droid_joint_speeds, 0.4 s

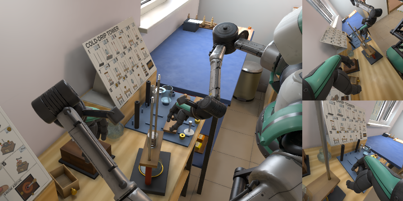R joints 101 28 -115 131 43 -106 169, 415 -81 925, 42 15 -90, 54 -83 11, 20, tips 15 22 124, 15 72 125, 6 43 74, -10 40 66, -21 39 59. L joints 72 60 -38 87 106 -97 -50, 490 298 1100, 0 0 -100, -21 98 0, 66, tips 15 -6 124, 24 -86 125, 6 -87 126, -10 -40 66, -21 -39 60. Torso joints 269. Base. Camera 186 704 1565, 31 -78 -55, -92 -40 4

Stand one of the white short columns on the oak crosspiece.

[-0.03, 0.46, -0.09, -0.10, -0.22, 0.23, 0.00, 0.79, 0.000, 0.000, 0.000, 0.000, 0.000, 0.000, 0.000, 0.000, 0.000, 0.000, 0.000, 0.000, 0.000, 0.000, 0.000, 0.00, 0.00, 0.00, 0.00, 0.00, 0.00, 0.00, 0.32, 0.000, 0.000, 0.000, 0.000, 0.000, 0.000, 0.000, 0.000, 0.000, 0.000, 0.000, 0.000, 0.000, 0.000, 0.000, 0.000, 0.000, 0.000, 0.000]
